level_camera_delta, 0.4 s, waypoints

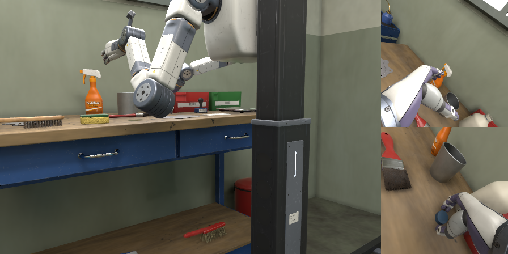R -129 93 1576, 0 100 0, -94 0 35, 44, tips 15 18 125, 23 76 125, 6 77 125, -10 40 66, -21 39 59. L -293 -163 1340, 7 26 96, 100 0 -8, 96, tips 15 12 123, 21 -106 124, 4 -106 125, -13 -107 122, -28 -104 102. Base. Camera 1009, 0 11 99, 100 1 0

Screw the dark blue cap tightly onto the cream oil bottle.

R500497501500500500486t500508500i500494500m500492500r500500500l500500500 L501500502 B500500500
